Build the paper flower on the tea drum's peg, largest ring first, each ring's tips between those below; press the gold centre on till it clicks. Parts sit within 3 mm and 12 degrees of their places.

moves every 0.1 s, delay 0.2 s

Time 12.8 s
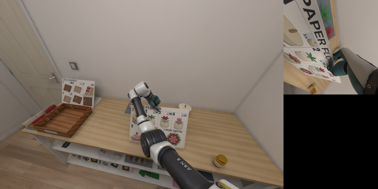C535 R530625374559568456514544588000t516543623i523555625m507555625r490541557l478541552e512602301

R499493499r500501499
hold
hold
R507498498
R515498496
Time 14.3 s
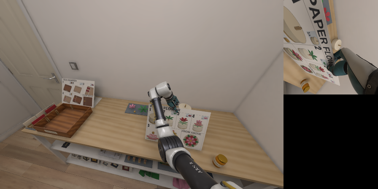C535 R567622367559568456514544589000t516543624i523555625m507554624r490543556l478542551e535613299

R548498488
R549497488500501499500
R549498487
R549497488
R548497487
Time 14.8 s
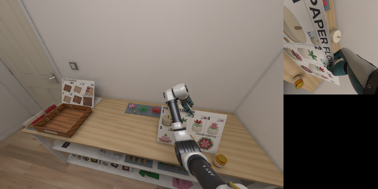C535 R588622363559568456515544588000t516543624i523555625m507555625r490543556l478542551e550616296

R548497487
R548497487
R548498487
R548497488501500500500
R548497487
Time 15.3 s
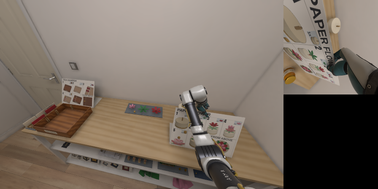C535 R614622356559567456516544588000t516543624i523555625m507554625r490543556l478542551e576614289

R548497487
R548497487
R548497487500501500500
R548497487
R548497487
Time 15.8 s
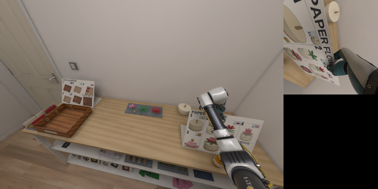C535 R635622352559568456516544588000t516543624i523555625m507554625r490543556l478542551e591609281

R547497488
R543497488
R536498490
R527499496t500523488m498490495
R518501503
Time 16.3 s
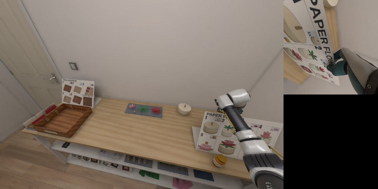C535 R657622346558568455516544588000t516543624i523555625m507554625r490543556l478542551e604599274

R510502509
R504503510500500499500
R501502510
R500502508
hold
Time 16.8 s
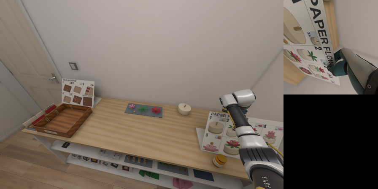C535 R665624349558568455517544588000t515543623i523555625m505555625r490543556l478542551e601597280

hold
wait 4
R498498498
hold
hold
hold
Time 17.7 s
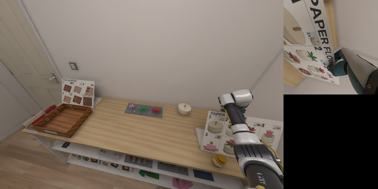C535 R665625351559568455517544588000t515543623i523555625m505555625r490543556l478542551e599597282

R499499498t500512496i499493498m500495498
Rt501500500i500499500m500499500
Rt500498500i500502500m500502500
Rt500497500i500504500m500504500
Rt500489500i501512500m500511500r500499502l500499501
Rt500481500i501520499m500517499r500500504l500498505
Ri500519499m501519499r500498506l500499504
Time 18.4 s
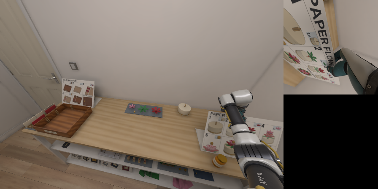C535 R665625350559568455517544588005t515539624i523559625m505559625r490543556l478542551e600597282

Ri500507500m501508500r500499503l501498504
Rt500496501i500498501m501500501r500498504l501499504
Rr500498503l501500504
Rr500499503
Rm500499500r500500502
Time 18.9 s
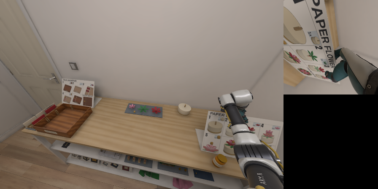C535 R665625350559568455517544588040t515521624i524575625m506575625r490541562l479539557e600597282

Rl500500501
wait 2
R501485507
R501473516
R493464525501500501500
R480467528502500501500
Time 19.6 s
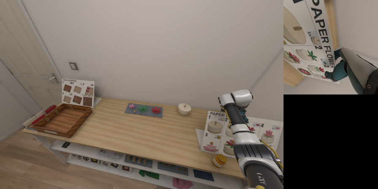C535 R666624351559567455517544588038t515520625i524573626m506573626r490540566l479539560e599597284

R465472528504500501500
R453480526506500501500
R447486524507501502500
R445489523507501502500
R444492523506501502500
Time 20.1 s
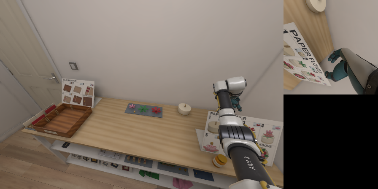C535 R655611364557571458516540590038t515520625i524573626m506573626r490540566l479539560e589590298

R443494523506501502500
R443495524506501502500
R443496524507501502500
R444498524507501502500
R444500523507501502500
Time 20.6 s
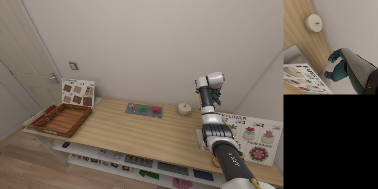C535 R629608377554577465516531594038t515520625i524573626m506573626r490540566l479539560e576594304

R444501524507501502500
R444502524507501501500
R444503524507501501500
R443505523507500501500
R444505523507501501500
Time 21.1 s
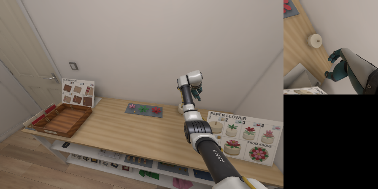C535 R602609389551582474517520596038t515520625i524573626m506573626r490540566l479539560e559596309

R444505523507501501500
R445505524508501501500
R445506523508501501500
R450506521507501500500
R457505518506500500500
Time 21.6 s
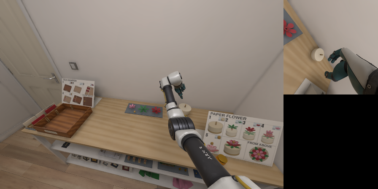C535 R573613403549585484519508598038t515520625i524573626m506573626r490540566l479539560e538592313

R468504513504500500500
R478502508503500500500
R487500503
hold
hold
